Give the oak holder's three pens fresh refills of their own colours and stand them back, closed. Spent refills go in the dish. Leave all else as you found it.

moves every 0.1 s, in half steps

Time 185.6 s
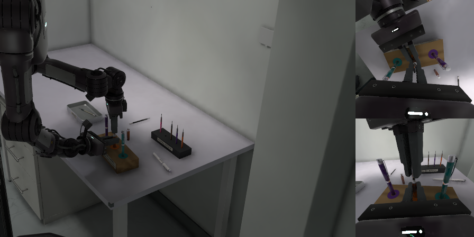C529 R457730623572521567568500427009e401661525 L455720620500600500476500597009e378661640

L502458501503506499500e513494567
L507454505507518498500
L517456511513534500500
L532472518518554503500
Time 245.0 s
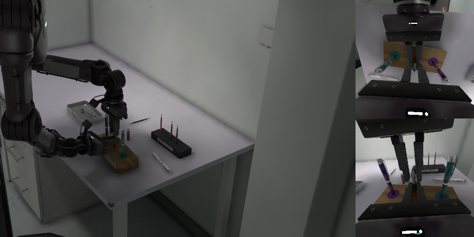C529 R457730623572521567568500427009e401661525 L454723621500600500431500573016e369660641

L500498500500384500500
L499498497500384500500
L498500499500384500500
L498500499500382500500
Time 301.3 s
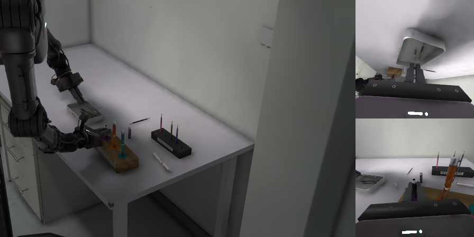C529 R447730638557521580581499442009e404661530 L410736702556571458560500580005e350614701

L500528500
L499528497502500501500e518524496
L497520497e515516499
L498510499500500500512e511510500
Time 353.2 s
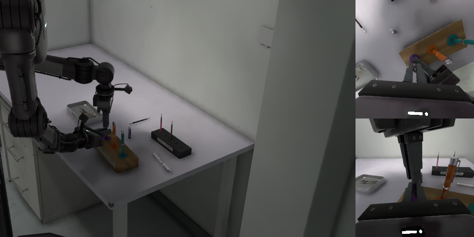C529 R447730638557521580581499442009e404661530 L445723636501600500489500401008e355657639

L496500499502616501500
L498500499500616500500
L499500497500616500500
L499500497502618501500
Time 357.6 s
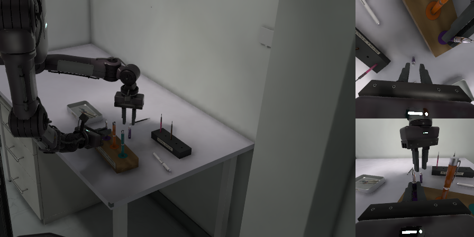C529 R447730638557521580581500442009e404661530 L466731654499600502400499507025e379661643

L503514499493486495500
hold
hold
hold
L500504500
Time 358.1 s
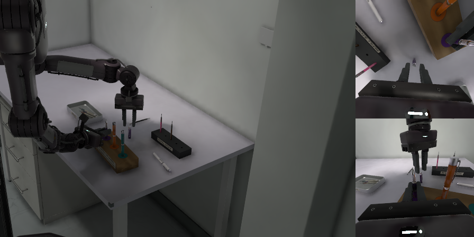C529 R447730638557521580581500442009e404661530 L466733654500600500400500503025e379661642

L500512500
L499522502502500501500
L498530499
L498534499
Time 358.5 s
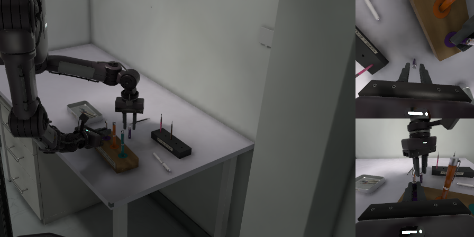C529 R447730638557521580581500442009e404661530 L466737654500600500400500503025e380661644

L498534499
L498526499
L499518497500502500475
hold
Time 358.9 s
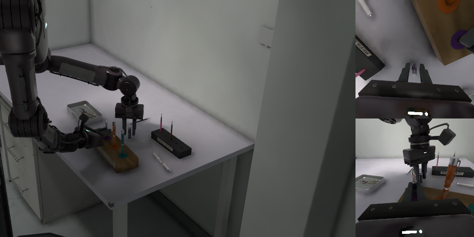C529 R447730638557521580581500442009e404661530 L466744654500600500400500504025e382661646

hold
hold
hold
hold
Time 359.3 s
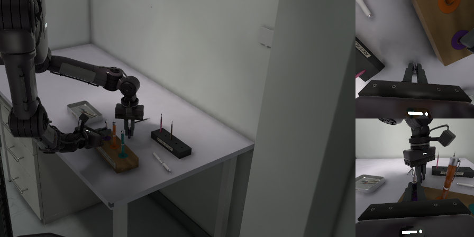C529 R447730638557521580581500442009e404661530 L466744654500600500400500504011e382661646

hold
hold
hold
L497488497502498501500
L495474496503496503500
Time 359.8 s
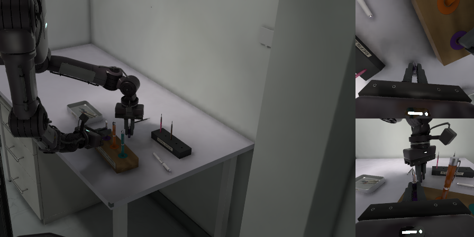C529 R447730638557521580581500442009e404661530 L466742654499600501400499503011e381661646

L489450489508490507500
L479426481513484511500
L469408469514476514500
L458402459512470513500
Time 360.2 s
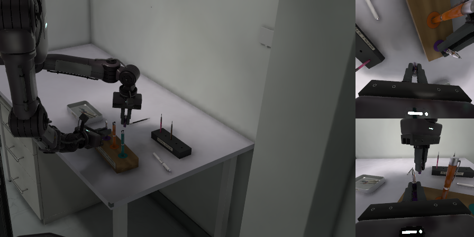C529 R447730638557521580581500442009e404661530 L461726649491599509401492488011e377661645

L449402449507464505500
L441410446501458496500
L442434450495456490500
L447462459491458484500
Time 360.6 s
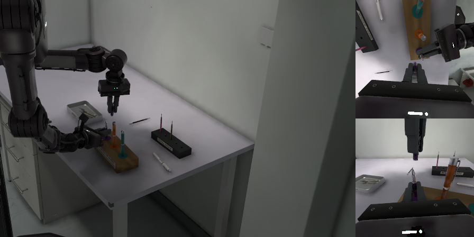C529 R447730638557521580581500442009e404661530 L449709639493600505409496459011e365659641

L461488473491466484500
L476504485493478489500
L489508494496490494500
hold
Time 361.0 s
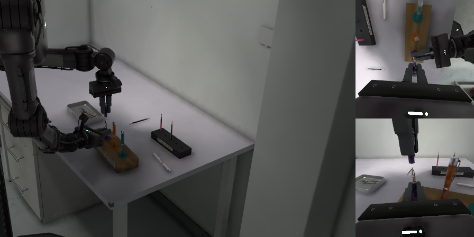C529 R447730638557521580581500442009e404661530 L445709636500600500416500446011e355657638

hold
hold
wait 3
L496500499
hold
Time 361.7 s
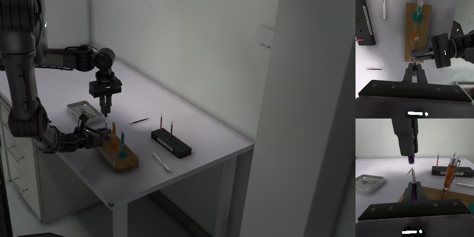C529 R447730638557521580581500442009e404661530 L445710636500600500415500447011e354657638

hold
hold
L500504500
L501510498
L501520498
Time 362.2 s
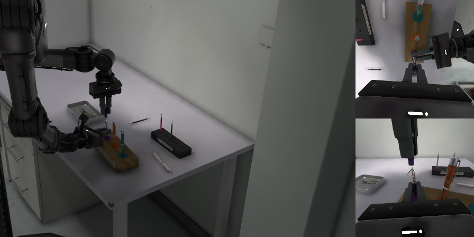C529 R447730638557521580581500442009e404661530 L445711636500600500415500447011e355657638

L500528500
L498532499
L499530497
L498526499
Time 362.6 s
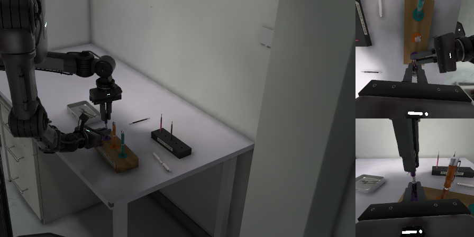C529 R447730638557521580581500442009e404661530 L445718636500600500415500447011e355657639

L498520499
L498516499
L498514499
L498514499
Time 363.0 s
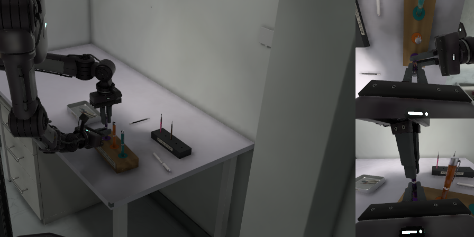C529 R447730638557521580581500442009e404661531 L445720636500600500415500447011e355657639

L498516499
L498516499
L497514501
L497504501
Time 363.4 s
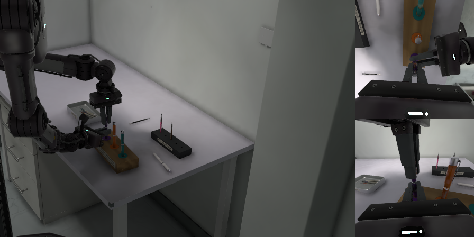C529 R447730638557521580581500442009e404661531 L445721636500600500415500447011e355657639

L498496499
L498494499
hold
L498494499
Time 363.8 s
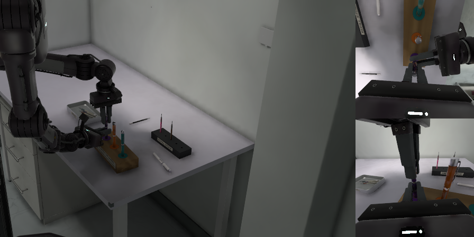C529 R447730638557521580581500442009e404661530 L445720636500600500415500447011e355657639

hold
R499502497500500500521 L498496499500500500517
hold
hold
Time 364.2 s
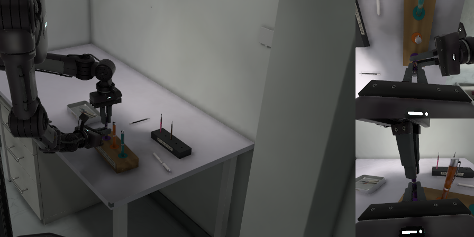C529 R447730638557521580581499442016e404661530 L445720636500600500415500447011e355657639

hold
hold
hold
R497498497 L499498497
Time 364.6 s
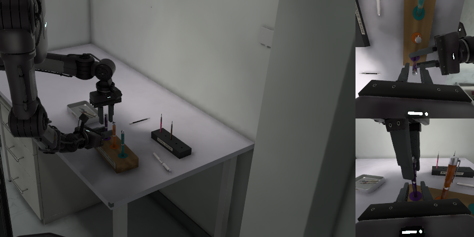C529 R447730638557521580581500442030e404661530 L445720636500600500415500447028e355657639

R493496491 L499486497
R487494482 L499470497
R478490468 L491450496
R469484456 L481434495e482494504
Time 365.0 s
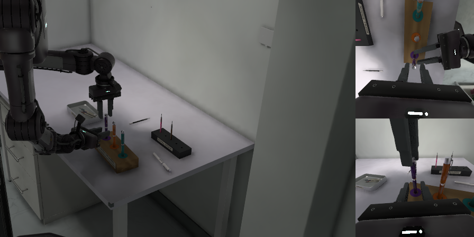C529 R443729633557521580581500442030e404661526 L444712636500600500416500446028e354656638

R462478447 L467430492
R457470443 L459436489
R458466441 L461452490
R461468445 L472468494
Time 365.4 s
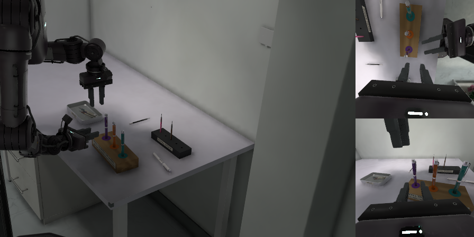C529 R434723621557521580582500442030e401659511 L436700634500600500415500447028e347653640

R472476460 L484486496
R481484476 L496496499
R492490488
hold
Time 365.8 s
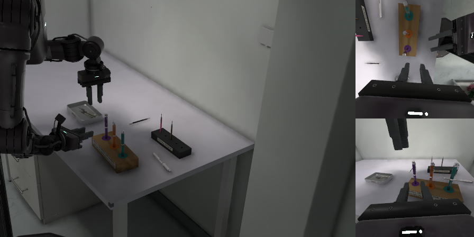C529 R431720616557521580581500442030e400657504 L435698634500600500415500447028e346653640

hold
R498500499
hold
hold
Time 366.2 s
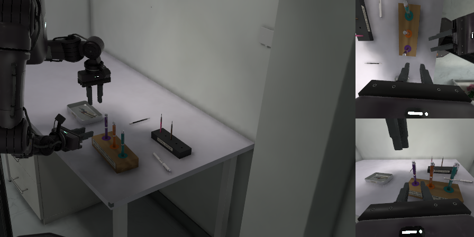C529 R431720616557521580581500442030e400657504 L435698634500600500415500447028e346653640

hold
R498500499
hold
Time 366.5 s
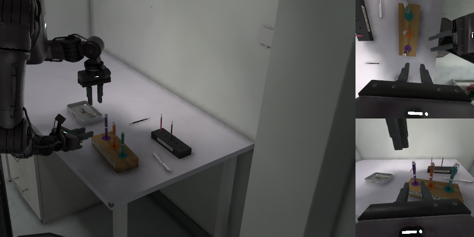C529 R431720616557521580581500442030e400657504 L435698634500600500415500447028e346653640

hold
hold
hold
hold
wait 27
done
